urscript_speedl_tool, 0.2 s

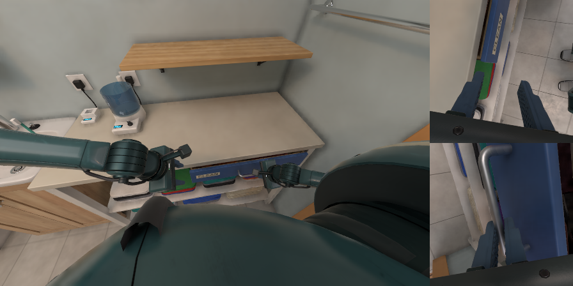R 201 601 338, -24 84 48, -16 -53 84, 10. L -112 409 228, 24 90 36, 16 32 -93, 45. Base. Head -20 49. Camera 1398, 0 75 66, 100 0 0

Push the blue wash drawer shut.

speedl(in_tool([0.000, 0.000, 0.000, -0.01, 0.00, -0.01]), a=5) # right
rq_move(238) # right
speedl(in_tool([0.000, 0.000, 0.000, 0.00, 0.00, 0.00]), a=5) # left
rq_move(151) # left
set_base([0.000, 0.000, 0.00])
set_head([0.00, 0.00])
